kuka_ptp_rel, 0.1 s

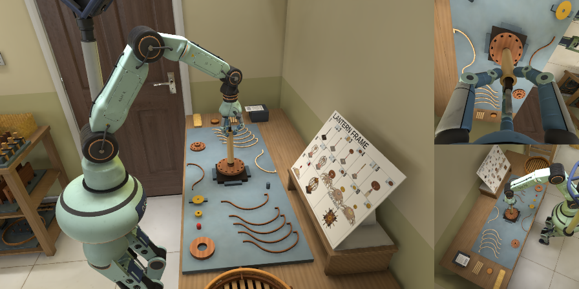R joints -23 25 94 -2 57 -141, 469 201 248, -2 0 -100, -97 25 2, 24, tips 0 -17 146, 19 11 146, -17 11 146. Torso joints 307. Base. Camera 377 -892 851, 2 86 -52, 100 -6 -5

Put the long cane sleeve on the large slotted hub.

PTP_REL {A1 0.00, A2 0.05, A3 0.11, A4 0.00, A5 -0.18, A6 0.01}
GRIP(8.5)
